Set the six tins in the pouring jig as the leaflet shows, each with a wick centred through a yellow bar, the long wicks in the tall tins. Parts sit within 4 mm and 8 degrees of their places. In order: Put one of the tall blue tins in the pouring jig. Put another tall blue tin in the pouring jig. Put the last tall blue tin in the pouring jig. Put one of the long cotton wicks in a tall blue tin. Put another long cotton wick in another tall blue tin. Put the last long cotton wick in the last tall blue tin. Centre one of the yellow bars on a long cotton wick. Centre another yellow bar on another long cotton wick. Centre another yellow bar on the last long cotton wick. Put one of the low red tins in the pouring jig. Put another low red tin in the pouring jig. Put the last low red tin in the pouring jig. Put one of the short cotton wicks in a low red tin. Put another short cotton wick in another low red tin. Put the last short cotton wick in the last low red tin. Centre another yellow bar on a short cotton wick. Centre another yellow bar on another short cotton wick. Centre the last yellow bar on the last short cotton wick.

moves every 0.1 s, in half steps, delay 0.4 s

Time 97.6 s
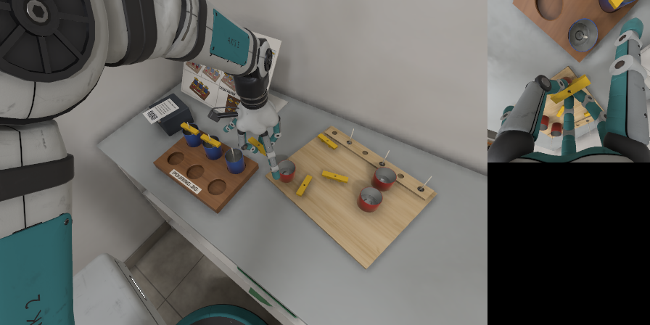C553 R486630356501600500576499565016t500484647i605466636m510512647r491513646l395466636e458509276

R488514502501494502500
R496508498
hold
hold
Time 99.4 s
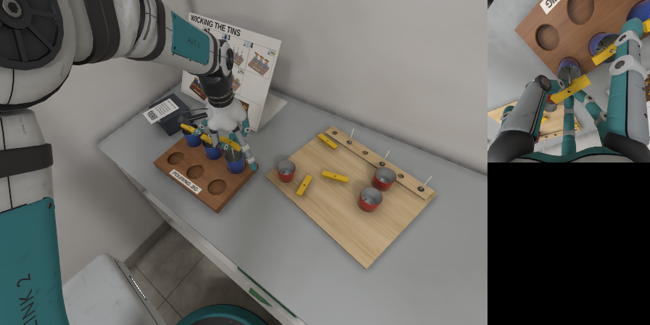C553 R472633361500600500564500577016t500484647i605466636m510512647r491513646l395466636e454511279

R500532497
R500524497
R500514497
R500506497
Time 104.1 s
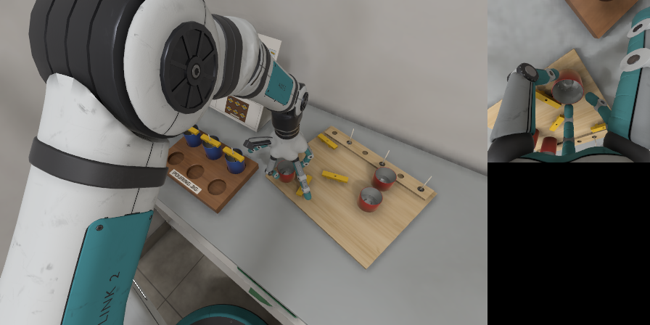C553 R509657353500600499576500565062t500462646i613463629m523532646r477532646l388464629e474525286

Rt500498500i503499497l498499498
Rt500501500l495499496
Rt500504500m498497500r502497500
Rt500504500r504494500
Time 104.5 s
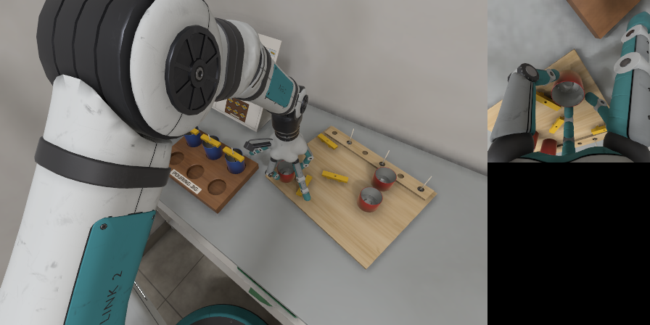C553 R509657353500600500576500565060t500463646i609464632m522531646r477531646l392465633e474525286

Rt500504500m498497500r505493500l498499498
Rt500504500m498497500r502497500
Rt500499500m498497500r499502500
Rt500499500m498497500
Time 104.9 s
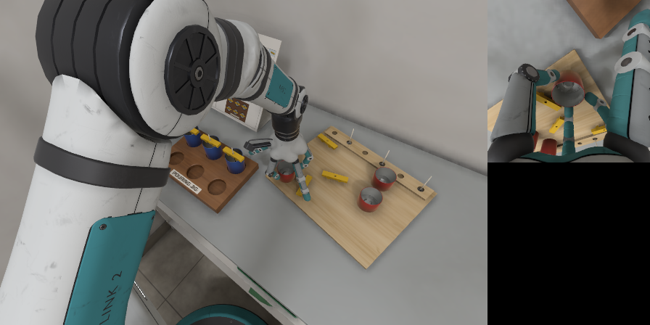C553 R509657353500600500576500565056t500465646i611464631m521530646r478530646l389464631e474525286

Rt500503499m500499500r502497500
Rt500508498i499500501m498497499r504494499l503501503
Ri496501503l506502505
Ri494502505l507502506
Ri494502505m498496498l506502505
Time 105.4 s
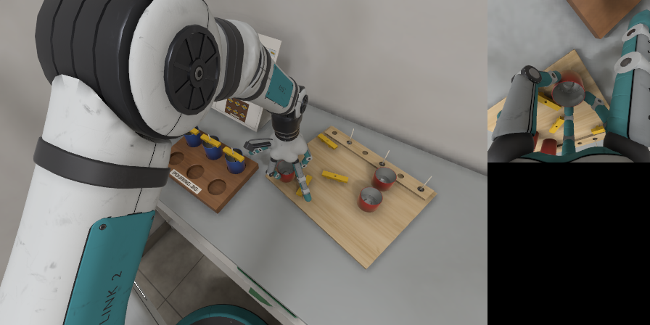C553 R509657353500600500576500565052t500465647i611464631m519527647r480528646l387463629e474525286

R500494497i494502505l506502505
R500476497501500502500i494502504l506502505
R499452498i497501502
R493430498l502501501
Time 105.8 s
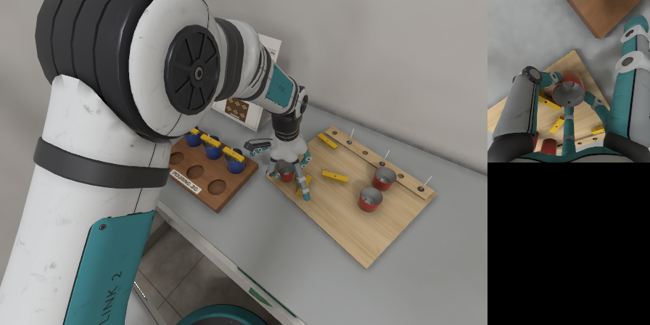C553 R509657353500600500576500565050t500468647i606465635m519527646r481527647l394465635e474525286

R487414500i497501502r502495498
R474406504500498500500
R460406508500496500500
R438420513500494500500
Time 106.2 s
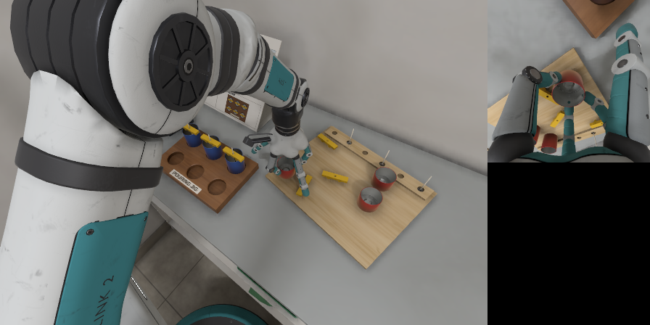C553 R508648353500600500576500565050t500468647i601467639m519527646r481527647l399467639e472520283

R422438516500494500500
R409462519500494500500
R402482520500494500500
R399496523498494501500
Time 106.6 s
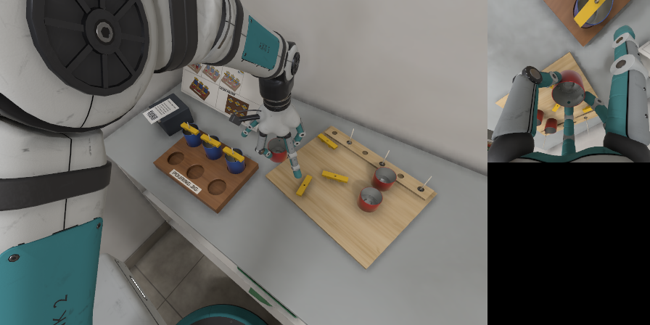C553 R500629355500600501575500567049t500468647i598468641m519527646r481527647l403469642e465511276

R399502523500494503500
R399506523501494502500
R397506521
R399504523500494500500
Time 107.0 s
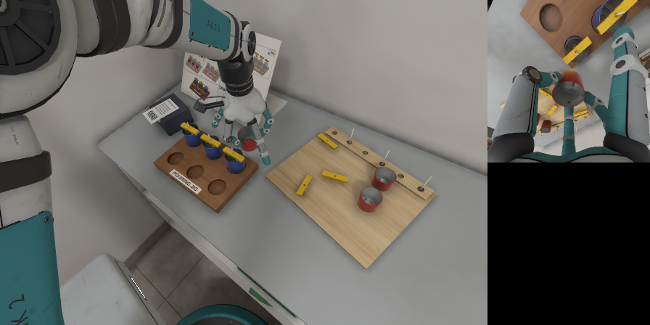C553 R479625360501600500571500570049t500468647i597468641m519527646r481527647l403469642e456508276

R400506521500494500500
R400508521501494502500
R400512521501494502500
R402524520501494502500
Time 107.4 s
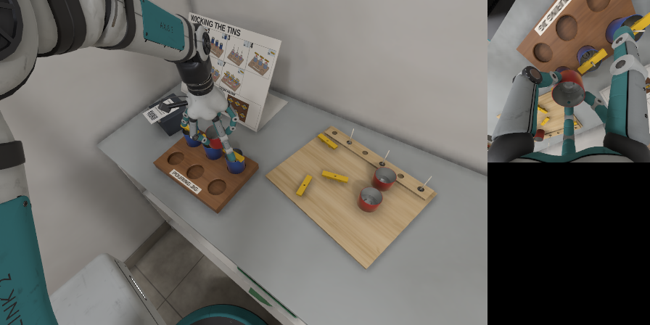C553 R456626365501600500568500573049t500468647i597468641m519527646r481527647l403469642e447510279

R407534521501494502500m499496499r502495498
R425548516501494502500
R442558512
R464558507500496500500
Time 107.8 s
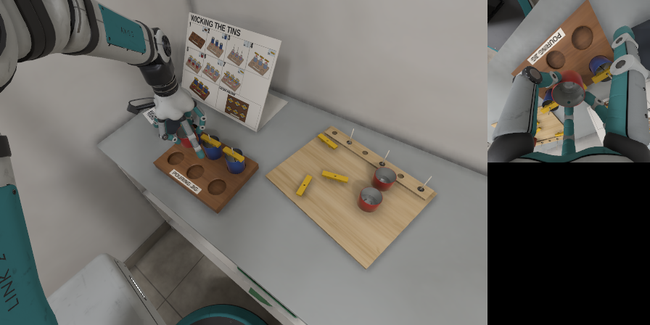C553 R435630371500600500565499576049t500468647i597468641m519527646r481527647l403469642e439513283

R480552501500496500500
R492540499
R497526497501498502500
R500512497
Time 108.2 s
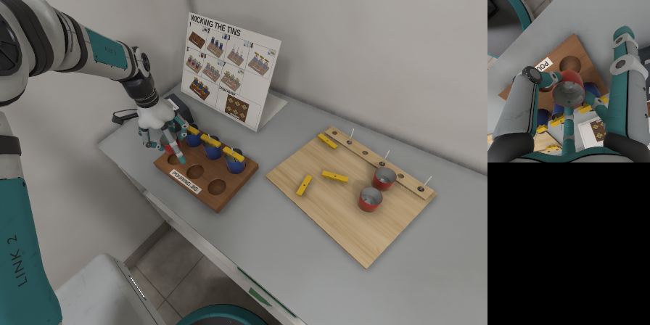C553 R422642374501600500563500578049t500467647i597468641m520526646r481526646l403469642e433521290

R500504497
hold
hold
hold
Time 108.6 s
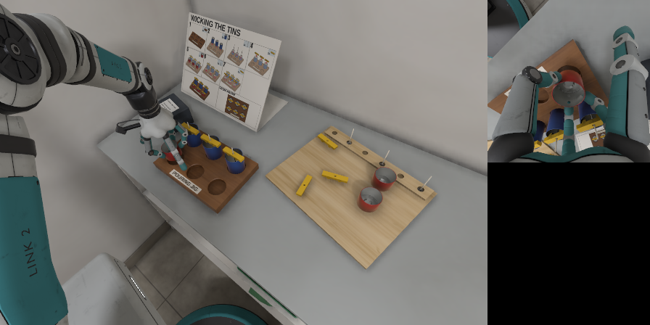C553 R420649374500600500561500579049t500467647i597468641m520526646r481526646l403469642e432524293

R500512497
R500526497
R500528497
R499522498
R499514496
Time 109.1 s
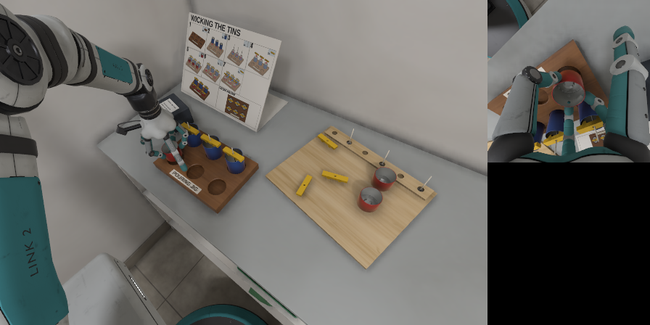C553 R420649374500600500561500579049t500467647i597468641m520526646r481526646l403469642e432525294

hold
R500498497
hold
hold
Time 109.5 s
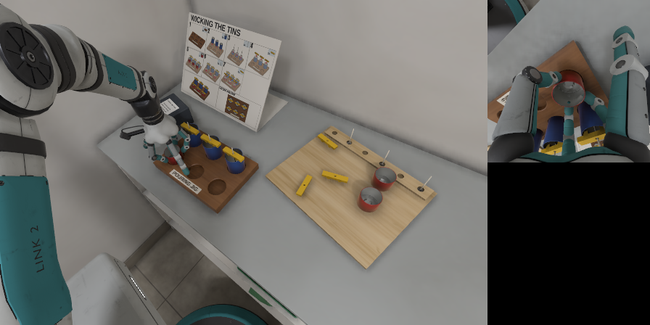C553 R420655374500600500561500579049t500467647i597468641m520526646r481526646l403469642e431528296

Rt500503499m499498500r501497499l497499498
R500496497t500500499m500499500r500499500l499500500
Rt500499500m500501500r500501500
R500498497m501501500r499501500
R500496497t500499500r499501500
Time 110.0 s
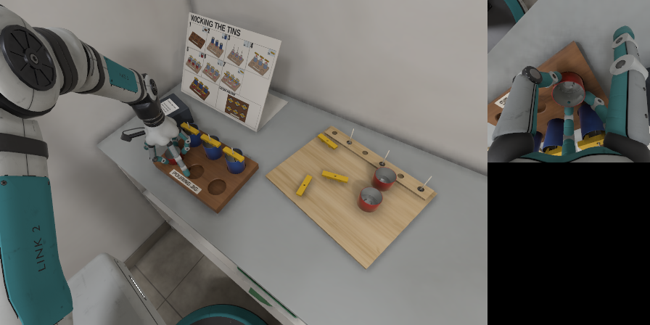C553 R420656374500600500561500579050t500467647i597468641m520527646r481526646l403469642e431528296

R500490497t500499500i501500499m501501500r499501500
R500470497t500495500i503499498m503504500r497504500l497499498
R500446497t500494500i509497494m503505500r496505500l491497493
R506422495i511496492
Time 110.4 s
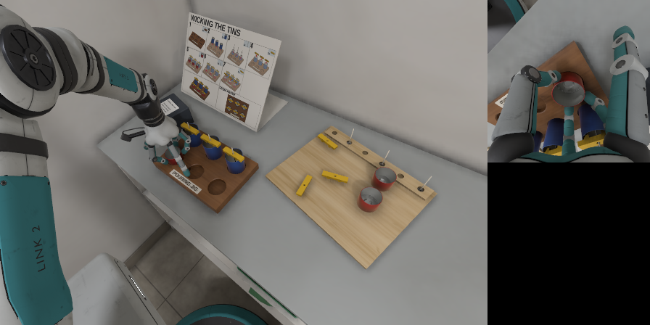C553 R420656374500600500561500579053t500466647i597468641m520528647r480528647l403469642e432528296

R518406490i509497492l492497494
R541406484i506498494l491497493
R562418477i504499497l493497494
R584444469i507498494
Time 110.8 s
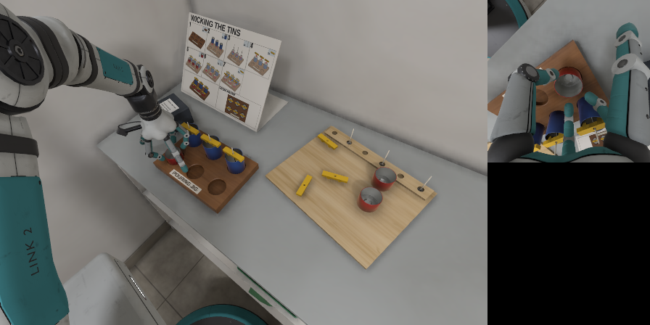C553 R421645374500600500561500579063t500460647i605466636m523532647r477532647l397467637e432522291

R597470463
R604492462i503499497
R604506462i501500499l499500499
R603512460
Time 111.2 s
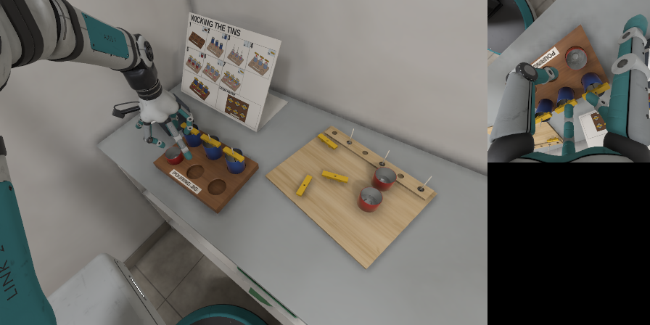C553 R433629370500600501561500579065t500459647i610464632m524533647r476533647l389464631e439512282

R603514460
R604514462
R604514462l498499498
R603514460
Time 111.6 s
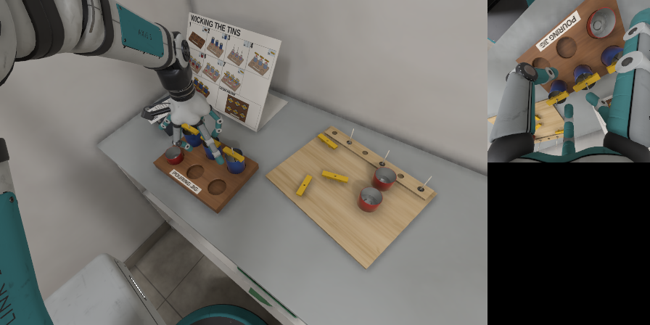C553 R456629362499600500561500579065t500459647i611464631m524533647r476533647l388464630e447509278

R604514459
R604514462l499500499
R604514462500502500500
R604514462
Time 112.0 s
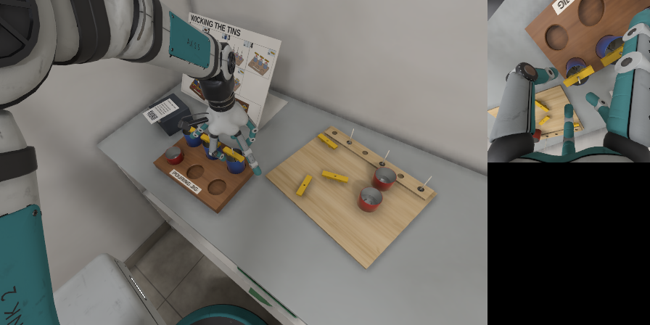C553 R479633354499600500561500579065t500459647i611464631m524533647r476533647l388464630e457508275

R604514459
R603514460500500497500l498499498
R604516462
R604514462
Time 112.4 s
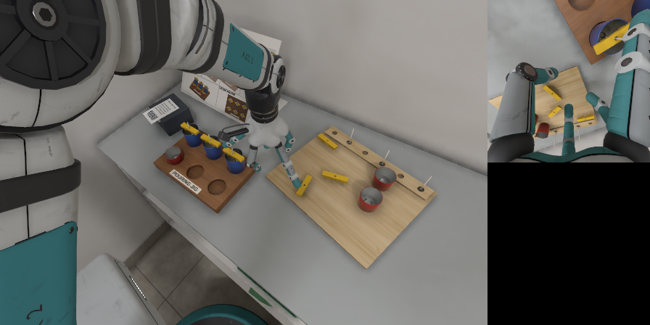C553 R501636346499600500562500579065t500459647i611464631m524533647r476533647l389464631e467510274

R603514460l499500499
R603514460
R603516460
R598518464
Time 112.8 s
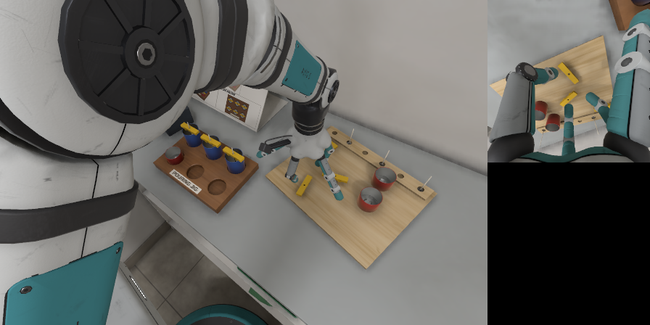C553 R524640338500600500562500579065t500459647i611464631m524533647r476533647l387463629e477514273

R589520466
R575522471
R559522477
R537520485
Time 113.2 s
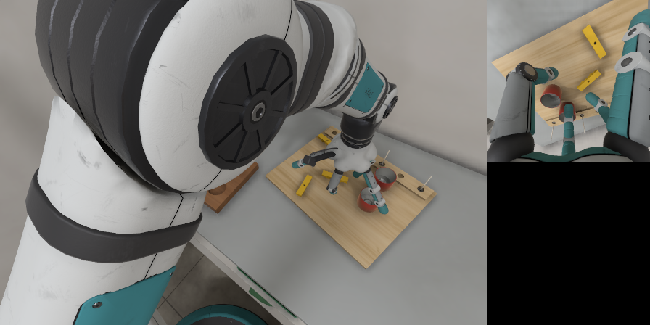C553 R546644331499600500562500579065t500459647i611464631m524533647r476533647l387463629e489521272

R519518492
R507510496500502500500
R503502497
hold
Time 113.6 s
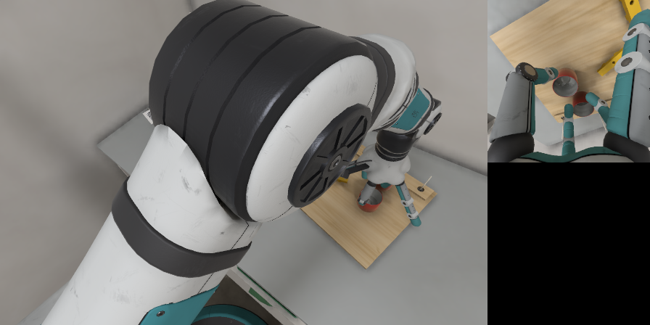C553 R560649326500600500562500579065t500459647i611464631m524533647r476533647l387463629e496528271

hold
hold
hold
hold
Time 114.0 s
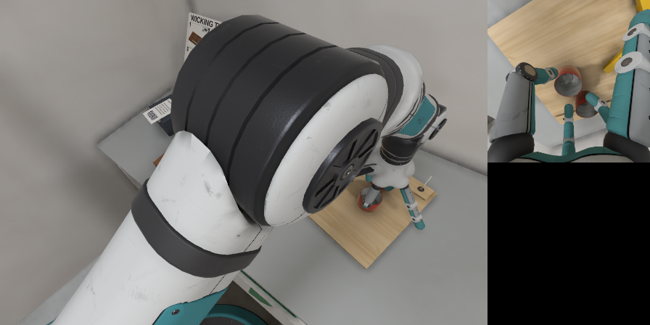C553 R561651326499600500562500578065t500459647i611464631m524533647r476533647l387463629e498529271

R499500498
hold
hold
R499498498
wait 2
R500510497t500502500m499499500r501499500
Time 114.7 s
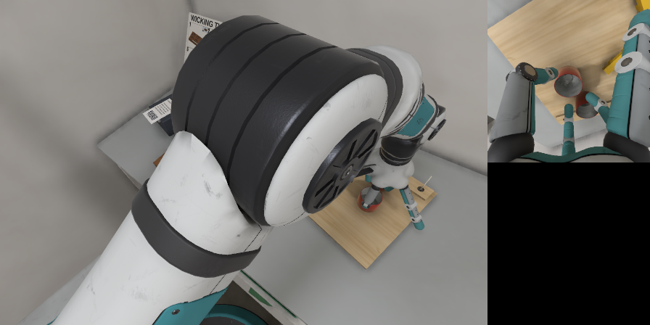C553 R561651326500600500562500578065t500459647i611464631m524533647r476533647l387463629e498529271

R500524497t500506498i499500500m498496499r503496499l502500502
R500528497t500502500i502499498m500499500r501499500l501500500
R500522500i503499497m500499500r500499500
R499512498i503499497l499500499
R499504498i502499498
Ri502499498
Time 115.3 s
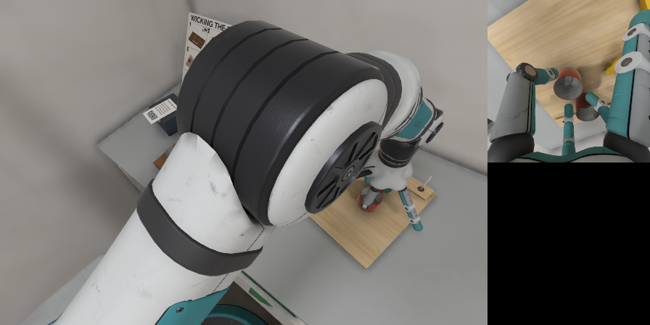C553 R561654326499600500562500578060t500463646i610464632m523531646r478531646l388463630e499531272

Ri503499497
Ri502500498
hold
R500498497t500502500m499499500r501499500
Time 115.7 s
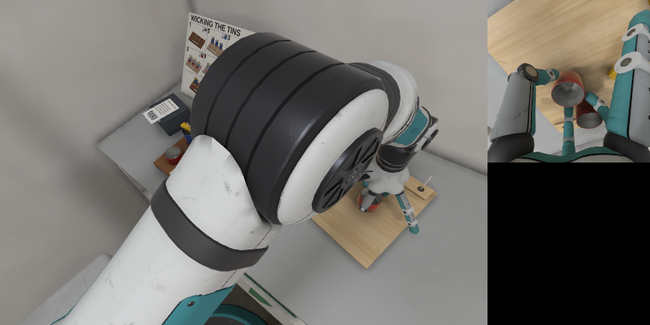C553 R561657326499600500562500578061t500461647i611464631m523531646r477531646l387463629e499532273

Rt500505500m497497500r503496500
Rt500505500i502499498
Rt500505500m497496500r503496500
Rt500505500m497496500r503496500
Rt500501500r501500500
Rt500502499m500499500r501499500
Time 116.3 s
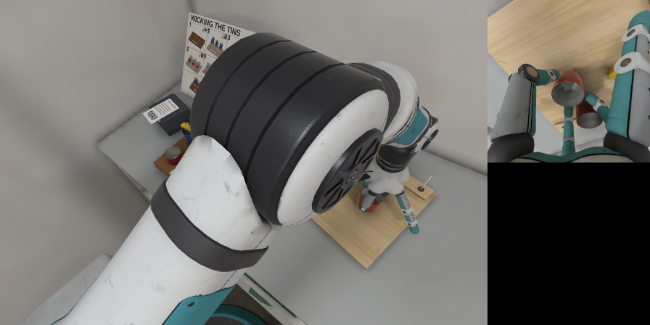C553 R561657326500600500562500578056t500465647i611464631m521529646r479529647l387463629e499532273

Rt500505498i500500499m498498499r503497499l502501502
Rt500508497i497501503m497496498r504495498l506502505
Ri494502505
R499494498i495502504r503495498l506502505
R492478499t500506498i495502504l506502505
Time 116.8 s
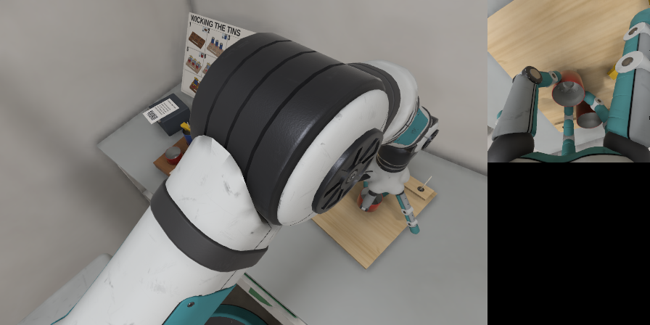C553 R561657326500600500562500578051t500467647i611464631m520527647r480528647l387464629e499532273

R480462498500500497500i495502504l506502505
R452458496500498497500i494502504l506502504
R425464498500496500500l506502504
R405474499
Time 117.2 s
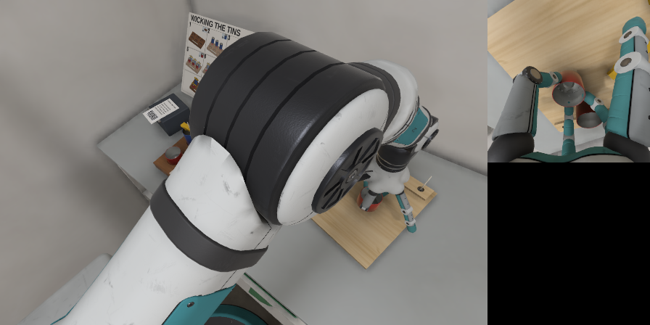C553 R560655326500600500562500578050t500468647i605466636m519527647r480527647l394466635e498531273

R399482499498498501500i497501502r503495498l506502503
R395486497498496501500i496501502
R395490500501496502500
R395492503501496502500
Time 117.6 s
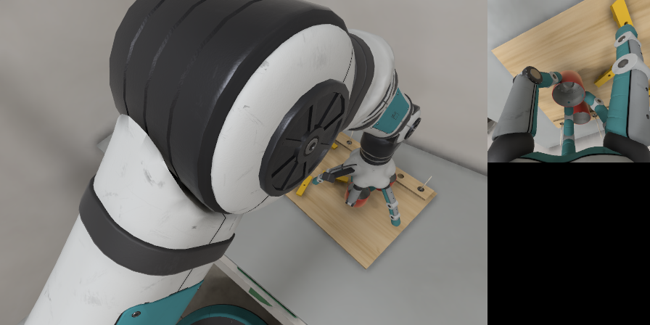C553 R546648326501600500561499579050t500468647i599468640m519527647r480527647l401468640e489520270

R396492504i498501501l501500501
R396492507498496501500
R397492511
R398492518501496502500
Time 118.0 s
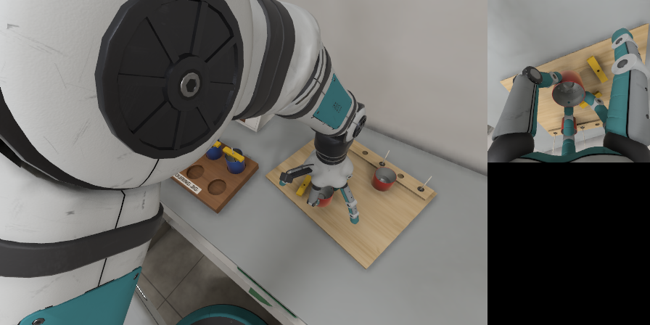C553 R523646326501600500559499581050t500468647i595469642m519527646r480527647l406470642e477512269

R399490523501496502500
R400492527501496502500
R401492531501496502500
R403492534498496501500
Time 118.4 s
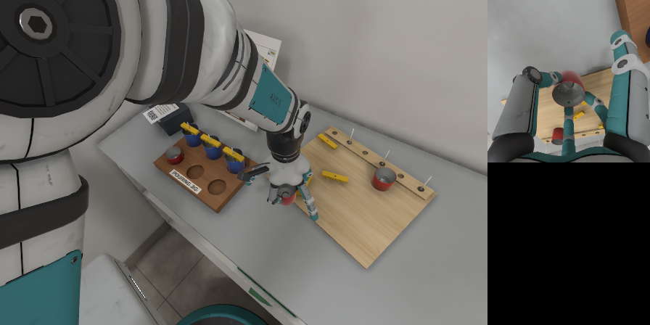C553 R500645329501600500557499582050t500468647i594470643m519527646r480527647l407470643e467507269

R406490540498496501500
R408492546501496502500
R409492548501496502500
R409494551501496502500
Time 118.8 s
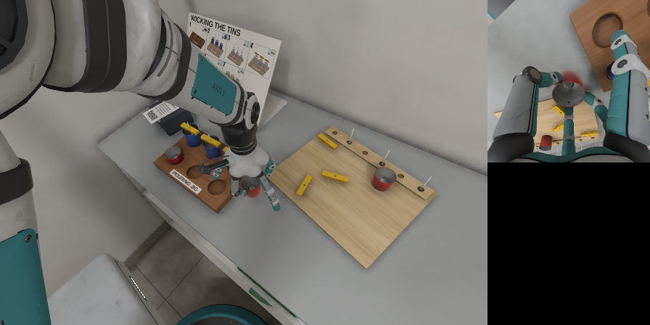C553 R479643336501600500555500584050t500468647i594470643m519527646r480527647l407470643e457505271

R410496552501496502500
R417502547
R427508541501496502500
R441516532
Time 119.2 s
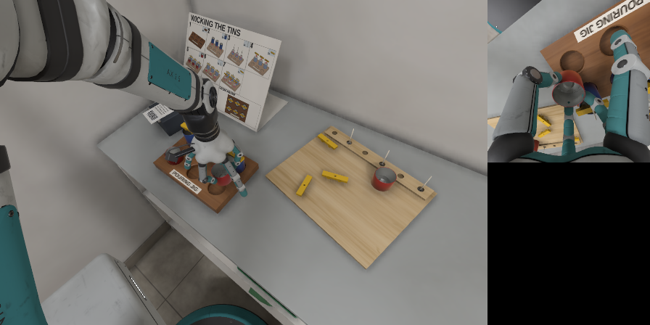C553 R458642347501600500552500585050t500468647i594470643m519527646r480527647l407470643e449507276

R455522525
R475524513
R488522505501498502500
R497512500
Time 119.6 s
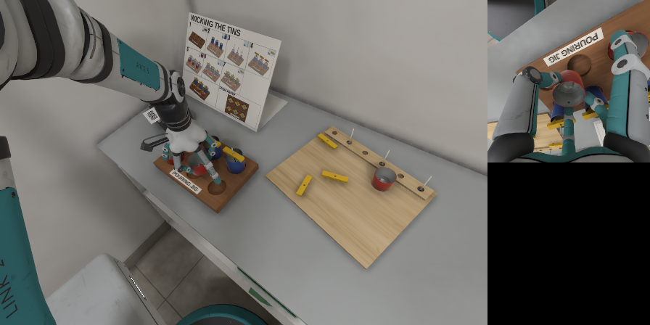C553 R442644357501600500550500587050t500468647i594470643m519527646r480527647l407470643e442512282

hold
hold
hold
hold
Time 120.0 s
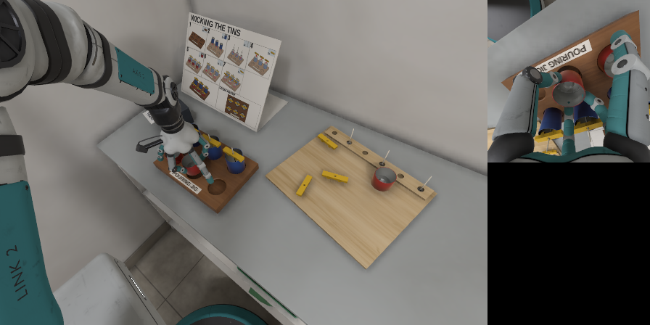C553 R438649359500600500549500587050t500468647i594470643m519527646r480527647l407470643e440515286

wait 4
R500512497
R499524496
R499526496
R502522496
R500514497
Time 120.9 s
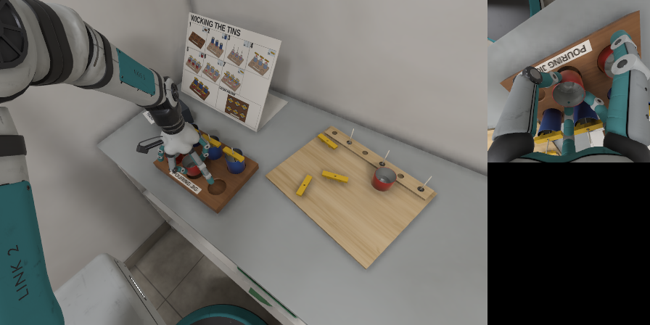C553 R439649359500600500549500587050t500468647i594470643m519527646r480527647l407470643e440516286

R500504497
R500500497
hold
R500498497m496496498r503494498
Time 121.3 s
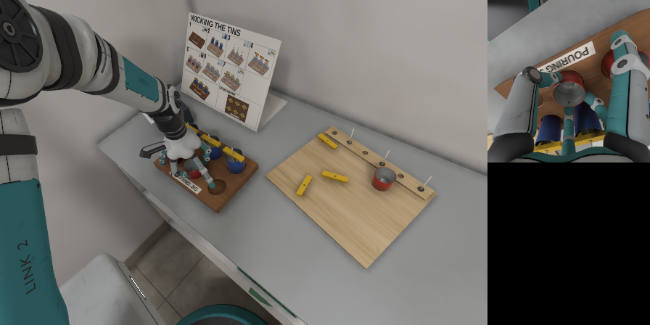C553 R439655359500600500549500587050t500468647i594470643m519527646r480527647l407470643e440518288

hold
Rt500504499m497497499r502495499
Rt500501500m500499500r501499500
R500496497t500500499m501500500r500501500
Rt500500499m501501500
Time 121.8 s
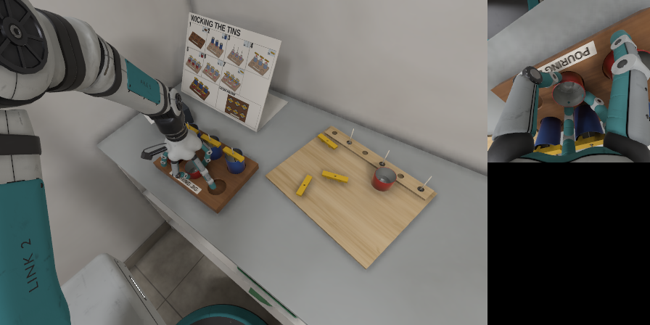C553 R439656359500600500549500587050t500468647i594470643m519527646r480527647l407470643e440518289

R500498497t500499500m501501500r500501500
R500498497t500499500m501501500r500501500
R500492497t500497500m502502500r498503500
R500470497t500493500i506498496m504505500r496505500l494498496
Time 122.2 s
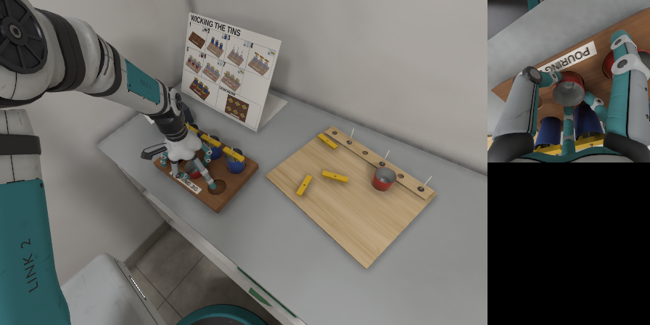C553 R439655359500600500549500587052t500467647i594470643m519527647r480528647l407470643e440518288

R502446496t500494500i512496492l488496492
R512424495i515495490l487496491
R529414494i513496491l489496492
R555422490i508497493l492497494
